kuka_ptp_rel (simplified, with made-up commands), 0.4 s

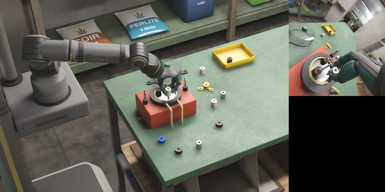R joints 113 47 84 99 -32 46 -26, 404 -312 117, 0 0 -100, 100 -3 0, 13, tips 13 25 105, 20 51 106, 6 51 105. Torso joints 498. Base. Camera -146 -1448 1173, 28 70 -65, 91 -41 -5

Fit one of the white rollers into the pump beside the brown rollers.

PTP_REL {A1 -0.31, A2 0.42, A3 -1.05, A4 0.83, A5 -0.47, A6 -1.34, A7 -0.07}
GRIP(0.0)
